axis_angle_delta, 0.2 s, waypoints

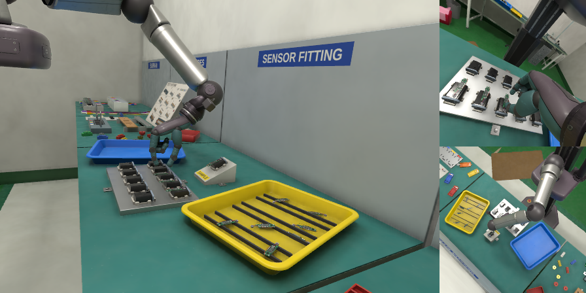R 419 -78 868, -12 -10 -99, -98 17 11, 11, tips 15 28 125, 15 65 126, 7 44 74, -10 40 66, -21 39 60. Base. Camera 208 -797 1096, 46 86 -23, 89 -46 7

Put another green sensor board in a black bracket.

position: 0.7 -3.0 0.9; rotation: -0.05 -0.11 -0.99 18.6; gripper: 0.7; thumb: 0.1 0.1 -0.1; index: 0.0 -0.2 -0.1; middle: -0.1 0.0 0.0; ring: 0.0 -0.1 0.0; little: 0.1 0.0 0.0
base: 0.0 0.0 0.0
